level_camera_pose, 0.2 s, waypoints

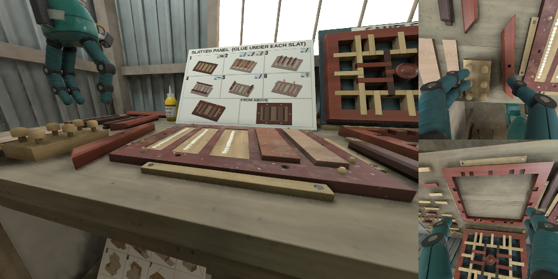R 428 -109 87, 24 94 24, -95 17 26, 126, tips 0 -75 146, 12 74 147, -12 74 147. L -237 -1 286, 1 100 1, 97 0 -24, 65, tips 0 42 146, 12 -41 147, -12 -40 147. Base. Head 14 17. Camera 93, 0 30 96, 100 0 0
R607473272524594524405517526126t500500500i500500500m500500500 L441500321501600501597500476065t500500500i500500500m500500500 B500500500 E500500

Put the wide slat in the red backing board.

R607473272523594524405517526126 L412500324500600501597500476065 E502500
